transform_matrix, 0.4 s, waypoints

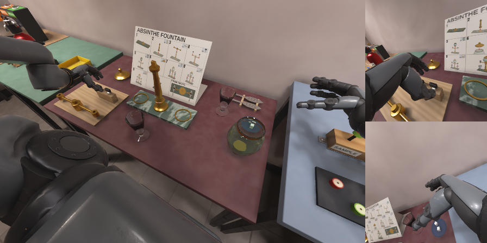R 578 -96 270, 22 91 -34, 97 -21 7, 96, tips 17 -13 122, 29 106 124, 6 107 125, -18 107 121. L 379 645 143, 44 -4 -90, -62 -74 -27, 55, tips 17 -11 123, 27 -82 124, 6 -83 125, -13 -41 67. Camera 115 40 541, 53 33 -78, 53 -85 0
right matrix: 0.011 0.975 0.223 0.578 0.349 -0.213 0.913 -0.096 0.937 0.067 -0.342 0.270; gripper: 0.096; thumb: 0.017 -0.013 0.122; index: 0.029 0.106 0.124; middle: 0.006 0.107 0.125; ring: -0.018 0.107 0.121
left matrix: 0.651 -0.617 0.443 0.379 -0.672 -0.739 -0.041 0.645 0.353 -0.271 -0.896 0.143; gripper: 0.055; thumb: 0.017 -0.011 0.123; index: 0.027 -0.082 0.124; middle: 0.006 -0.083 0.125; ring: -0.013 -0.041 0.067

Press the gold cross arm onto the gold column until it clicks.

left matrix: 0.335 -0.833 0.440 0.318 -0.921 -0.389 -0.036 0.759 0.201 -0.392 -0.898 0.121; index: 0.027 -0.083 0.124
